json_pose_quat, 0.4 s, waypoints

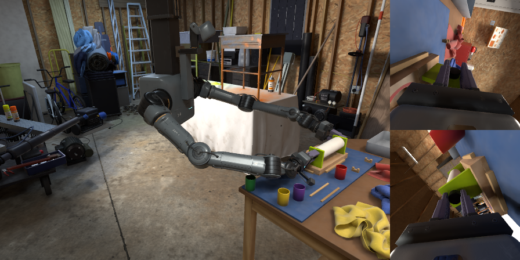R 750 -44 94, 47 88 0, -37 19 -91, 29. L 876 189 93, 85 -46 -26, 23 -12 97, 27. Base. Camera 714 -1171 613, -41 84 -35, 90 42 -4
{"right": {"position": [0.750, -0.044, 0.094], "rotation": [0.705, -0.635, 0.315, -0.024], "gripper": 0.029}, "left": {"position": [0.876, 0.189, 0.093], "rotation": [0.522, 0.681, 0.407, 0.313], "gripper": 0.027}, "base": [0.000, 0.000, 0.000]}

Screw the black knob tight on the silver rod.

{"right": {"position": [0.751, -0.044, 0.094], "rotation": [0.652, -0.706, 0.083, -0.263], "gripper": 0.041}, "left": {"rotation": [0.522, 0.682, 0.405, 0.312], "gripper": 0.001}}
